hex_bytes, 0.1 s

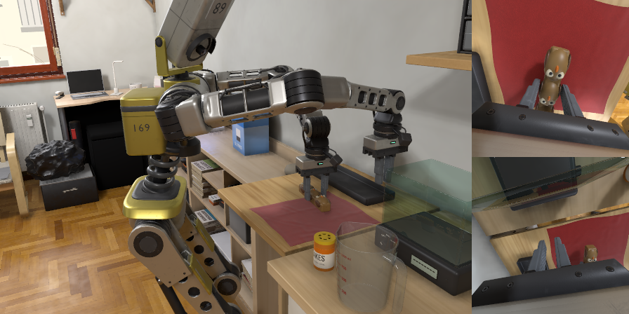R 378 426 1041, 0 100 0, -91 0 -40, 18. L 219 514 1145, 0 100 0, -97 0 -26, 41. Base. Camera 568, -1 32 95, 100 4 0

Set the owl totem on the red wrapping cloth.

800800800800800800D648637F68077FB7F275DB6D800800800
